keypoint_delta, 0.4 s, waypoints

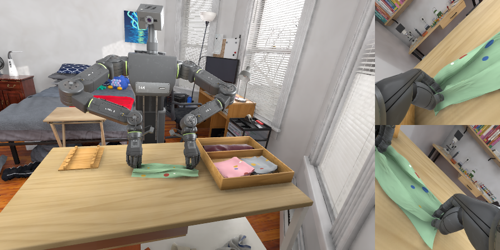R -176 484 696, 0 100 -2, 25 -2 -97, 0, tips 12 36 103, 18 45 106, 2 42 104, -11 39 102, -23 40 92. L 43 484 717, 1 100 -2, -25 2 97, 0, tips 13 -36 103, 17 -48 106, 1 -45 104, -11 -41 102, -23 -42 92. Base. Camera 499, 3 37 93, 100 -8 0

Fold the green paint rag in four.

R500483495501500501501500501t506536476i497475487m503492495r500500500l500500500 L501482498501500500500500500t505467478i499524488m504509495r500500500l500500500 B500500500
